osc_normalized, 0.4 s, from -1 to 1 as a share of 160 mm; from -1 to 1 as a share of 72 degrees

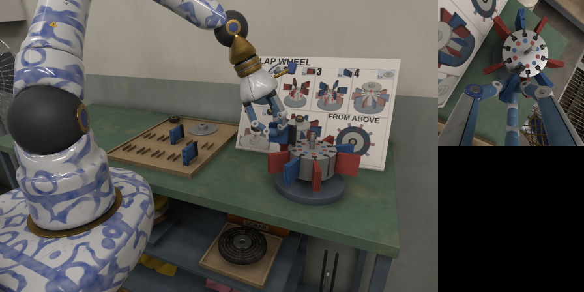R 436 -261 140, 9 -41 -91, -100 -6 -7, 6, tips 0 -16 146, 7 6 144, -5 6 144. Base. Camera -208 -443 411, 80 42 -43, 45 -89 -5

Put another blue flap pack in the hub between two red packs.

[-0.020, 0.003, -0.017, 0.000, 0.000, 0.000, 1.00, 0.000, 0.000, 0.000, 0.000, 0.000, 0.000, 0.000, 0.000, 0.000, 0.000, 0.000, 0.000]
